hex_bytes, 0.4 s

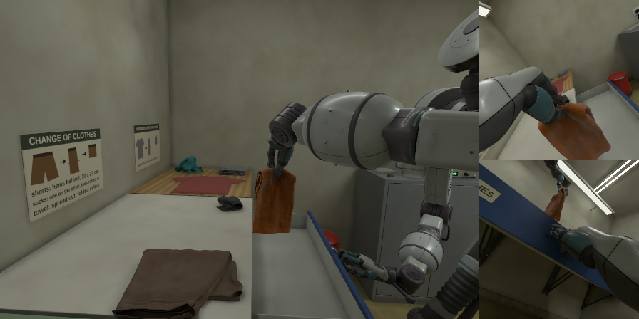R 398 601 935, -86 49 14, -48 -87 8, 0, tips 83 118 98, 33 101 130, 7 105 137. L 126 170 856, -5 91 42, 9 42 -90, 2, tips 21 -42 154, 31 -64 155, 6 -64 155. Base. Camera 1291, 0 16 99, 100 -2 0

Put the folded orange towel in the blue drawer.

7EB7C1790800800800FFF800800800800800800800800800800800800800800800FFF800800800800800800800800800800800800
